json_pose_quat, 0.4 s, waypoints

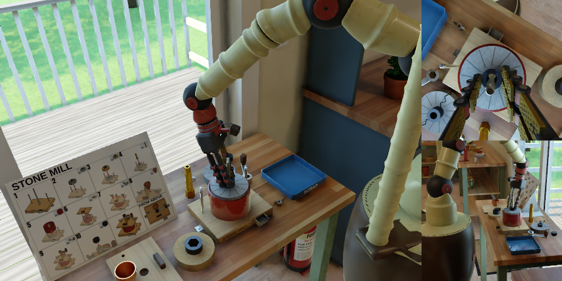R 344 451 153, -17 -24 -96, -81 58 0, 34. Camera -508 666 892, 81 -16 -56, -23 -97 -5
{"arm": {"position": [0.344, 0.451, 0.153], "rotation": [0.130, 0.451, -0.880, 0.068], "gripper": 0.034}}

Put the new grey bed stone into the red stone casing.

{"arm": {"position": [0.344, 0.451, 0.109], "rotation": [0.127, 0.455, -0.879, 0.067], "gripper": 0.022}}
